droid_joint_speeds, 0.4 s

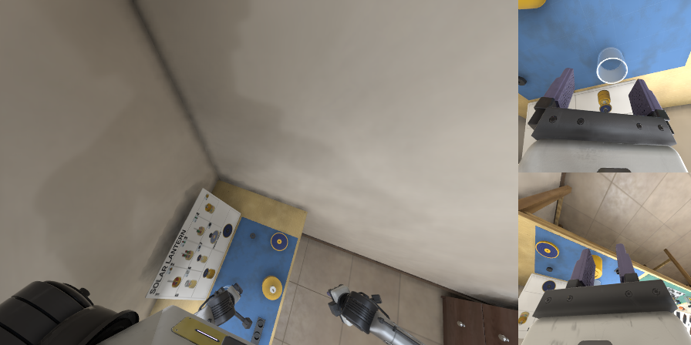R joints 17 62 -84 122 26 -63 -56, 188 -285 209, -1 1 -100, -76 -65 0, 36. L joints -38 11 -38 106 -16 -70 105, 40 83 124, -1 0 -100, -89 45 1, 88. Torso joints 689. Base. Camera 216 21 1014, 39 15 -91, 35 -94 0

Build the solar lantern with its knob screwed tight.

[0.00, -0.01, 0.00, -0.01, 0.00, 0.00, 0.00, 0.62, 0.00, 0.02, 0.10, -0.26, 0.03, 0.30, 0.21, 0.06, 0.002, 0.000, 0.000, 0.000]
